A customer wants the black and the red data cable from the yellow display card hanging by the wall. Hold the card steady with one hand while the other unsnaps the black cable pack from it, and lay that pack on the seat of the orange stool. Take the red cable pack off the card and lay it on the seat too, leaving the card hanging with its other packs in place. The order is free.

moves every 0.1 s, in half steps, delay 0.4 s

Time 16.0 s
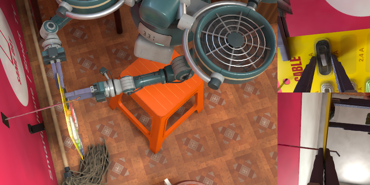C569 R440804375524504403597502525003e457814477 L441826374403498476498600497036e552819402

L536502510
L529502508
hold
hold
hold
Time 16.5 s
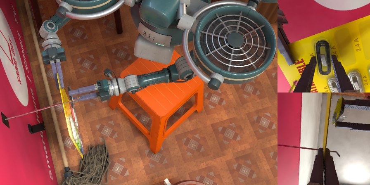C569 R440804375524505403597502525003e456813477 L445826375403497476502598479036e557822404

hold
L521516509504500491500
L543536519507498481500
L564554527509496474500e558518535
L574562533510496470500e565514538
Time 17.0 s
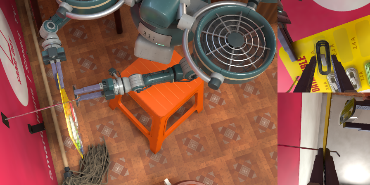C569 R440804375524505403597502525003e456813477 L449827376403497476502598479036e561824405

L581566535513496467500
L582568539515496465500
R502500499501500496500 L585568542514496463500
R502500501503500489500 L585568544514496463500
R504500501504500484500 L583566543515496465500
